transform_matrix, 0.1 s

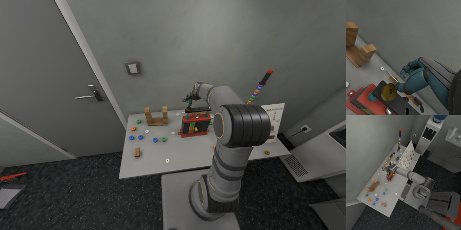R 543 -17 284, 0 0 -100, 100 2 0, 25, tips 15 25 103, 18 62 105, 3 62 105. Base. Camera 18 150 791, 66 -8 -75, -12 -99 0
matrix: -0.017 1.000 0.001 0.543 1.000 0.017 0.003 -0.017 0.003 0.001 -1.000 0.284; gripper: 0.025; thumb: 0.015 0.025 0.103; index: 0.018 0.062 0.105; middle: 0.003 0.062 0.105
base: 0.000 0.000 0.000

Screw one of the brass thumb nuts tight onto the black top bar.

matrix: -0.020 1.000 0.001 0.526 1.000 0.020 0.002 -0.022 0.002 0.001 -1.000 0.283; gripper: 0.032; thumb: 0.009 0.017 0.104
